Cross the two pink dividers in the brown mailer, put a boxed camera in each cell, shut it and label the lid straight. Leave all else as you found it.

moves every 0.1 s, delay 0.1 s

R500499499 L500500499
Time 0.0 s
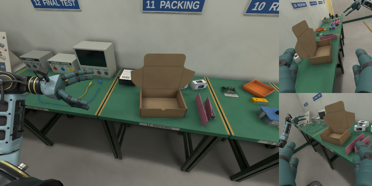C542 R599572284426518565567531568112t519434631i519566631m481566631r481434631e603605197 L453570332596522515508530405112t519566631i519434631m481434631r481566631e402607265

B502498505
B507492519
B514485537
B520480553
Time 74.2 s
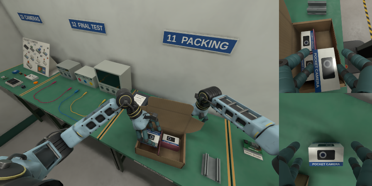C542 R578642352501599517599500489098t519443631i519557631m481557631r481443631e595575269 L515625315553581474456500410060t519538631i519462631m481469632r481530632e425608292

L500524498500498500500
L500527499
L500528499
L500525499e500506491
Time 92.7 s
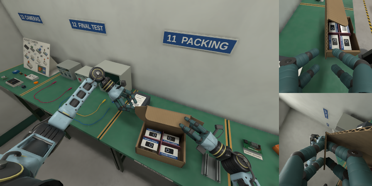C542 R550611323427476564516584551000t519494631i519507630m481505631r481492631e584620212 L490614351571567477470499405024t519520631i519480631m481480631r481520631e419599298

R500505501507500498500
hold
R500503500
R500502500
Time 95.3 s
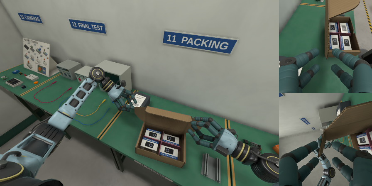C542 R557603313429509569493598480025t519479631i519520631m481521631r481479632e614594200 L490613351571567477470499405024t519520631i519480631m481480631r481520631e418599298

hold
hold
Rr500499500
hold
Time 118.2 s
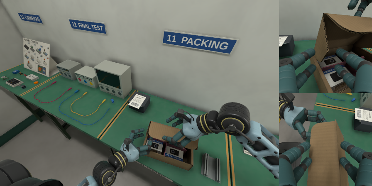C542 R532608312444578528532489594057t518463631i519537631m481538631r481463631e610592243 L507631315570514570571493430039t519528631i519473631m481472631r481527631e417610221

L484498470502502501500
L486496474503503501500
L490496482
L494497490
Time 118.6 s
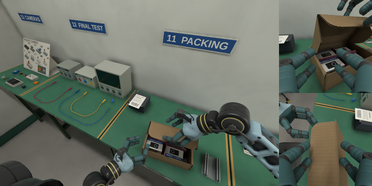C542 R532608312444578528532489594057t518463631i519537631m481538631r481463631e610592243 L503630307572513568569496428039t519528631i519473631m481472631r481527631e408603219

Rm500499501r500499500
L499499498
hold
hold
R500500500498500500500 L502500498501502502500
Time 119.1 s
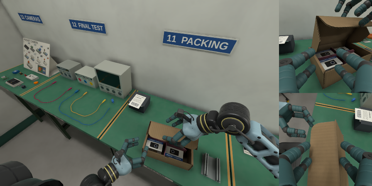C542 R532608312444578528532489594057t518463631i519537631m481537632r481463631e610592243 L502630306572513568569496428039t519528631i519473631m481472631r481527631e407602219

R500501501496500501500 L505501496501504504500
R501502503492500503500m500498499r500499499 L511502494502508509500
R502503505488500505500 L517503491503511513500
R502503506484500506500 L524504488504516519500e515511499
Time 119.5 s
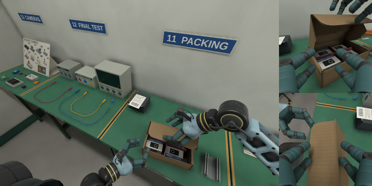C542 R532609313442579522532497595057t518463631i519537631m481537631r481462631e609592245 L505631304575517563564503423039t519528631i519473631m481472631r481527631e408603220

R502504506483500505500m500499500 L527506486505520523500e520515501
R502503505486499504500r500501500 L527506487505522526500e521518506
R501503503490500503500r500502500 L523506489505523527500e518521515
L517505493504522528500e515522525
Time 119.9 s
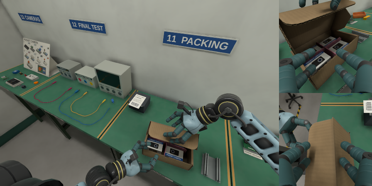C542 R533609314438578509531514594057t518463631i519537631m481536631r481459631e606592249 L514633300581536547541522412039t519528631i519473631m481472631r481527631e414609221

R500502500497500501500r500505500 L510505497504521528500e512523535
L504505500504521529500e510523543
Rm500500501r500506500 L501506502504520529500e510522548
Rr500506501 L499506503503518526500e512519548
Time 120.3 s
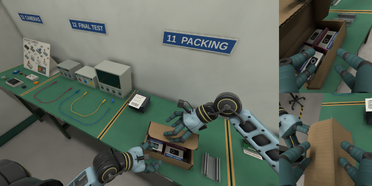C542 R533610315438578507531516594057t518463631i519537631m481536631r481461631e606592250 L517636299574559531510535407039t519528631i519473631m481472631r481527631e418616233

Rm500501501 L498504503502515522500e512515543
Rr500505500 L497503502502512517500e510510533
Rm500501500r500504500 L498502502501508512500
Rm500501500
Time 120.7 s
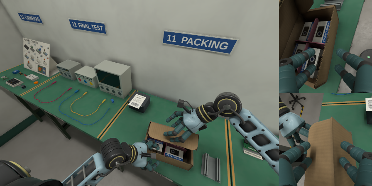C542 R533610314437578507531516594057t518463631i519537631m481537631r481464631e606592249 L516637300564574522489537408039t519528631i519473631m481472631r481527631e421620245

L499500500500502503500
hold
Rr500502500
hold
hold
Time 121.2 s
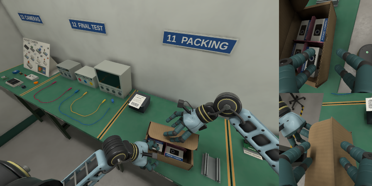C542 R533610314437578507531516594057t518463631i519537631m481537631r481464631e606592249 L516638300562575521486537408039t519528631i519473631m481472631r481527631e422620246

L500502500498500502500
Rr500501499 L501504501496499504500
L501508502493499507500
L501511502491499508500e512505519
L500513501493499507500e505502519
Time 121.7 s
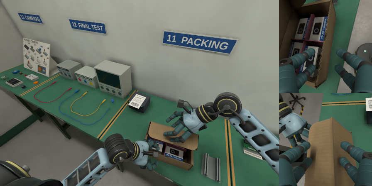C542 R533610314437578507531516594057t518463631i519537631m481537631r481464631e606592249 L516639300558579517485532406039t519528631i519473631m481472631r481527631e425622250

Rr500501500 L500514500e497499515
Rr500500501 L500514500
L500513500
L501509501
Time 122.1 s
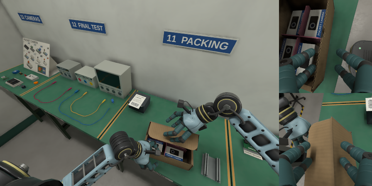C542 R533610314437578507531516594057t518463631i519537631m481537631r481464631e606592249 L516644300554583514484526405039t519528631i519473631m481472631r481527631e424621253

L503505502
L504502503
Rr500499499 L504500503
L504500503
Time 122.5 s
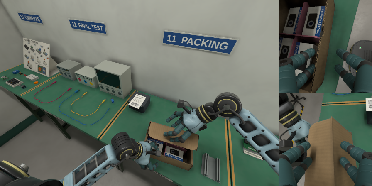C542 R533610314437578507531516594057t518463631i519537631m481537631r481464631e606592249 L517646301554583514484526405039t519528631i519473631m481473631r481527631e425622254

L504500503m500499501
hold
hold
Rm500499499
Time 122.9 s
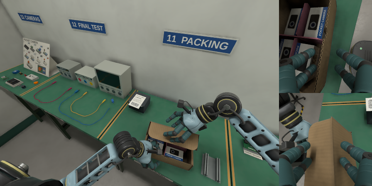C542 R533610314437578507531516594057t518463631i519537631m481537631r481463630e606592249 L518646302554583514484526405039t519528631i519473631m481474631r481527631e426622255

hold
Rr500499501 Lm500498500
Rm500499500
hold
L502500500
Rm500499501 L503500501m500497500
L504500502
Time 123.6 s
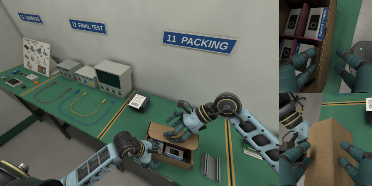C542 R533610314437578507531516594057t518463631i519537631m481537631r481463631e606592249 L519646303554583514484526405039t519528631i519473631m481473631r481527631e427622255

hold
hold
hold
hold
Rr500501500 L499495498501500499500t500495500i500505500m500504500r500495500
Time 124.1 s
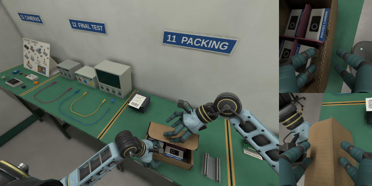C542 R533610314437578507531516594057t518463631i519537631m481537631r481463631e606592249 L519646303554583514484526405039t519528631i519473631m481473631r481527631e427622256

L498490497502501497500
L497483495503501496500t500495500m500504500r500495500e494499494
L495479494504501495500t500495500i500504500m500504500r500495500
L489477496504499493500t500496500i500504500m500504500
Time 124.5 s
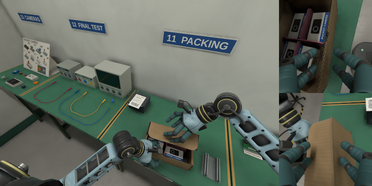C542 R533610314437578507531516594057t518463631i519537631m481537631r481463631e606592249 L519642302557580516485530406028t519522631i519478631m481477631r481521631e425622254

L481478500503498491500t500499500i500501500m500501500r500499500
L467482509500495487500t500495498i500508498m500508498r500492498e463484481
Rm500499500 L455487517497492484500t500499500i500501500m500502500r500499500e456478475
L449491523494487482500t500496499i500505499m500505499r500495499e457474470
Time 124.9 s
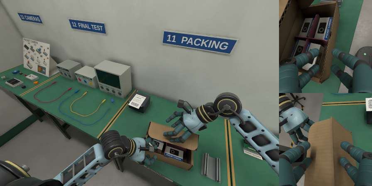C542 R533610314437578507531516594057t518463631i519537631m481537631r481463631e606592249 L510635304566572519493532405019t519518630i519483630m481482630r481516630e415617249

L450494526492483482500t500502501i500498501m500499501r500503501e466475468
L459497528491480482500e481483470
L470501529490478482500t500502501m500498501e497493474
L484507532490477481500e512504481
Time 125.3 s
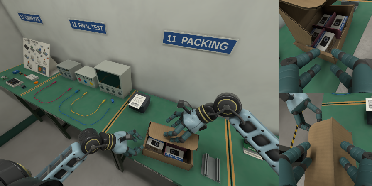C542 R533610314437578507531516594057t518463631i519537631m481537631r481463631e606592249 L496634313576560527518521404021t519519631i519481631m481482631r481519631e407611240

L496512534490478481500e522512489
Rr500501499 L506515533491481482500e528516496
L513516529493484484500
L519515517495489489500
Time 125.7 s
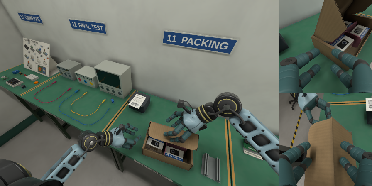C542 R533610314437578507531516594057t518463631i519537631m481537631r481463631e606592249 L497638324579547538541504409022t519519631i519481631m481481631r481519631e414615237

L522515506
Rr500501500 L519514499499497498500
Rm500499499 L512513497
L506510497
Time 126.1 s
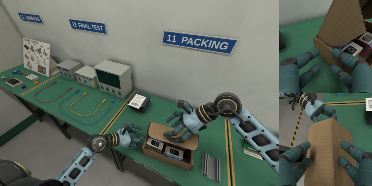C542 R533610314437578507531516594057t518463631i519537631m481537631r481463630e606592249 L503642326580544542546500411022t519519631i519481631m481481631r481519631e420618237

Rr500501501 L502509498
Rm500499500
L500505499
hold
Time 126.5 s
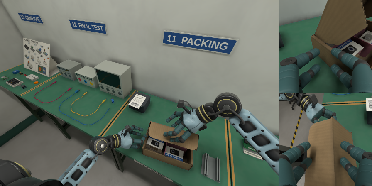C542 R533610315437578507531516594057t518463631i519537631m481538630r481464631e606592250 L503644326580543542546500411021t520518631i519481631m481481631r481519631e420618237

hold
R500501500503500499500m500498501 Lt498502500
R500502500506500498500r500499500
R501506502508500497500r500499500
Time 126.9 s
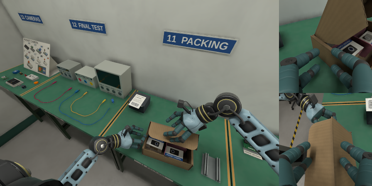C542 R533610315438578509531514594057t518463631i519537631m481537631r481463631e606592249 L503644326580543542546500411021t520518630i519481631m481481631r481519631e420618237

R502510504509500497500r500501500 Lt498502501
R502515506505500499500r500501500 Lt497502501
R502518508501500500500
R502521507498501501500 Lt497502501
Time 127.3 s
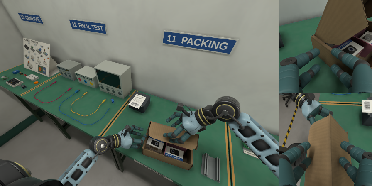C542 R534614317439578514531507595057t518463631i519537631m481536631r481462631e606593248 L503644326580543542547500412021t519518631i519481631m481481631r481519631e420618238

R501523503
R499523496504500498500r500502500
R497523490511500496500e504511479 Lt497503501
R495522486517500494500m500501500r500504500
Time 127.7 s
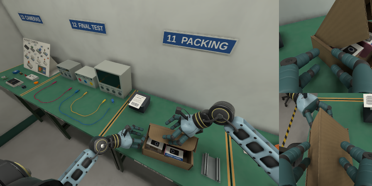C542 R533621316441579516531504595057t518463631i519537631m481536631r481460631e606595245 L503644326580543542547499412021t519519631i519481631m481481631r481519631e420618238

R495521485519500494500
R495518487517500495500r500506500
R496515491513500496500
R498510495m500501500r500507500
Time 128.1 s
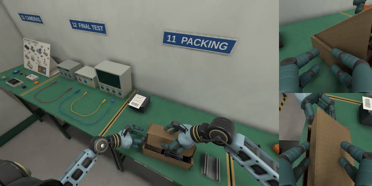C542 R532627313446578532531483594057t518463631i519537631m481537631r481460631e609598237 L503644327580543542547500412021t519518631i519481631m481481631r481519631e421618238

Lt497504502
Rr500508499
hold
Lt498504501
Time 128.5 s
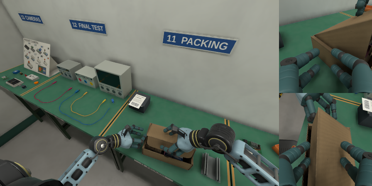C542 R532628312446577534531480593057t518463631i519537631m481538631r481462631e609598235 L503643327580543542547500412021t518518632i519481631m481481631r481519631e421618238

Rr500507499
R500503501501500500500m500498500
R500506500503500499500r500508499
R499510497507500498500m500498501r500508500 Lt498505501
R498515495511500496500
R497516491511500496500m500498501
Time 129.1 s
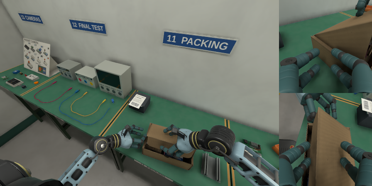C542 R532629311448576538531475592057t518463631i519537631m481538631r481463631e610599232 L503643327580543542547499412021t519519631i519481631m481481631r481519631e421618238

R496513488509500497500
R495509486m500497501
R494506484502500500500 Lt498505500
R494506483m500491500
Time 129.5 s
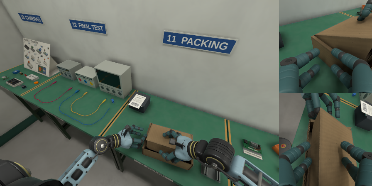C542 R531632307451574546530464589057t518463631i519537631m481544631r481464631e610600227 L503643326580543542547499412022t519519631i519481631m481481631r481519631e420618238

R494508484m500487500r500505499
R494511486m500485500
R495513490m500483499r500504499
R496514493m500482499r500503500 Lt497502501
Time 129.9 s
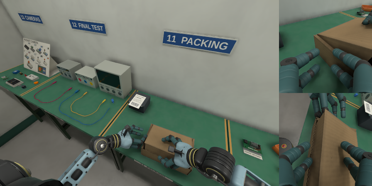C542 R529635303450573547530464588057t518463631i519537631m481545631r481466631e610600224 L503644326580543542547499411024t519521631i519481631m481481631r481519631e420618238

R498514495m500482499 Lt497501501
R499513496r500498500
R500513498m500488498r500496500 Lt498500501
R500510500r500496500
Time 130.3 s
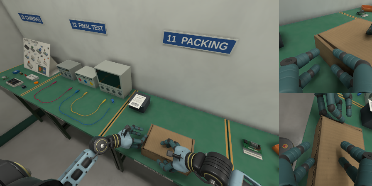C542 R528639301450573547530464588057t518463631i519537631m481533631r481468631e610601222 L503643326580543542547499412023t518521631i519481631m481481631r481519631e420618238

R500506500m500494499r500496501 Lt498500501
Rm500496500 Lt498500501
Rm500497500
Rm500498500r500499500 Lt498500501
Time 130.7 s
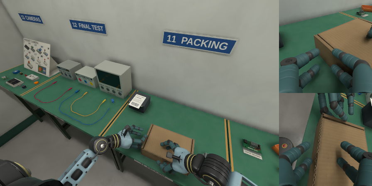C542 R528640301450573547529463588057t518463631i519537631m481532630r481464631e610601222 L503643326580543542546499411023t518520632i519481631m481481631r481519631e420618238

Rm500499501
R501502501t500495500i500505500m500505501r500495500 L500504501t498504500i500496500m500496500r500504500
R501496501t500489500i500511500m500513501r500489500 L498498502t498505500
R501487501t500490500m500516501 L496490505501500503500t498505500
